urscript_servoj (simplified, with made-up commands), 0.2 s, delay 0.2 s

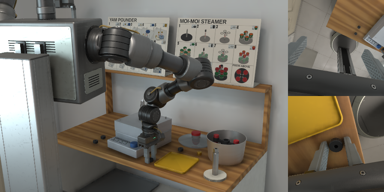R joints 66 38 -116 113 -57 -33 89, 339 -259 15, 0 0 -100, -94 34 0, 32. L joints 143 16 -139 72 -84 55 126, 559 297 590, 0 0 -100, 0 -100 0, 110. Torso joints 926. Camera -965 -808 703, 88 39 -27, 39 -92 -3
right: servoj([1.1502, 0.6662, -2.0326, 1.9785, -0.9961, -0.5767, 1.5597])
right: rq_move(180)
left: servoj([2.4914, 0.2868, -2.4340, 1.2556, -1.4624, 0.9669, 2.1907])
left: rq_move(0)
set_torso([0.926])

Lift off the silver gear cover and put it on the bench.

right: servoj([1.1566, 0.6676, -2.0312, 1.9879, -1.0047, -0.5751, 1.5691])
right: rq_move(149)
